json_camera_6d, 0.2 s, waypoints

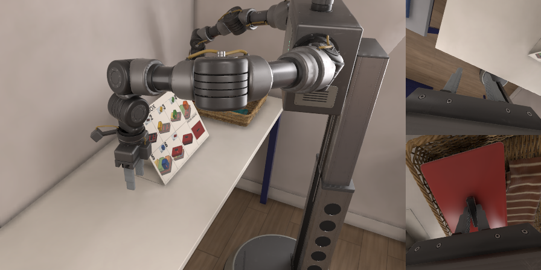R -28 -257 1989, -2 84 54, 43 -48 77, 15. L -177 113 953, -2 84 54, 23 -52 82, 50. Base. Camera 977, 2 -84 -54
{"right": {"position": [-0.028, -0.257, 1.989], "rotation": [-0.903, -0.251, 0.349, 0.429, -0.480, 0.766], "gripper": 0.015}, "left": {"position": [-0.177, 0.113, 0.953], "rotation": [-0.974, -0.142, 0.177, 0.226, -0.521, 0.823], "gripper": 0.050}, "base": [0.000, 0.000, 0.000]}

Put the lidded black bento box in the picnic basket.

{"right": {"position": [-0.028, -0.240, 1.999], "rotation": [-0.903, -0.252, 0.348, 0.429, -0.483, 0.763], "gripper": 0.000}, "left": {"position": [-0.176, 0.114, 0.952], "rotation": [-0.975, -0.138, 0.175, 0.222, -0.525, 0.821], "gripper": 0.050}, "base": [0.000, 0.000, 0.000]}
